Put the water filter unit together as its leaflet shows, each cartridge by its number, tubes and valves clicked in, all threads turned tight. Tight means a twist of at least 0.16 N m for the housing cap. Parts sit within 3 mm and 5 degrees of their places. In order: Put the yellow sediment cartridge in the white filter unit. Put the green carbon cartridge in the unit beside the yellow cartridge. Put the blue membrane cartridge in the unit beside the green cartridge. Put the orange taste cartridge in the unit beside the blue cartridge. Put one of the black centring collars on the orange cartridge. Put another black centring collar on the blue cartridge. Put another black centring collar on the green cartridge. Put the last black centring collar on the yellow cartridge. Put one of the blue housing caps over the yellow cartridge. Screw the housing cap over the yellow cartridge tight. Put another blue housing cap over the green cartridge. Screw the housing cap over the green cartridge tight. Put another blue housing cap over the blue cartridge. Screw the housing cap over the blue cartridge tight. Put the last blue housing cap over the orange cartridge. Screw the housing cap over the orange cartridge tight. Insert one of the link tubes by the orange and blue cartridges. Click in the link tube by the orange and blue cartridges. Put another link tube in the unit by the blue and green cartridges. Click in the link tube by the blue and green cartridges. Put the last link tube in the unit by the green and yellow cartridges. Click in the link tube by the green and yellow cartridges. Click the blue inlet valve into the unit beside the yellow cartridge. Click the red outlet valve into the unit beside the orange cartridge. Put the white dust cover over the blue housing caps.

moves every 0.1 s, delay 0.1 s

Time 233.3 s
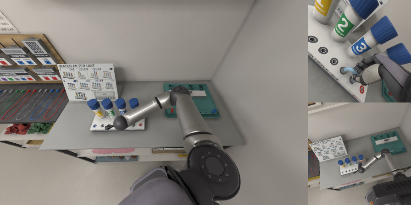C551 R456649330500600500498500600010t512527604i520549606m505549605r491536547e525580326 E469552

Ri500502500
Rt500501500i500503500m500503500r500499502
Rt500501500r500498505
R499498499t501500500r501498505
R500496499t500499500r501498505
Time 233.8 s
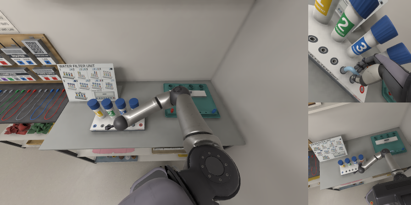C551 R456649330500600500498500600015t512526604i519553606m505553605r491535549e525580326 E469552

R500494499t500500501i500498500m500499500r500499505
R500492499t500504500i500494500m500495500
R500492499t500505500r500500502
R500493499t500506500i500494500m500495500
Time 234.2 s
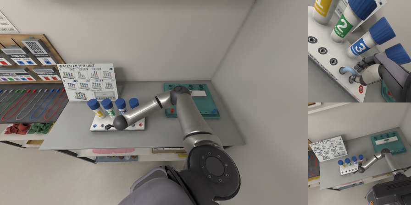C551 R456648330500600500498500600014t513526605i520552606m505552605r491533555e525580326 E469552

R499498499t500505500i500493500m500495500
R499502499t500504500m500495500
R499505499t500505500i500495499m500495500e500506499
R500506499m500497500
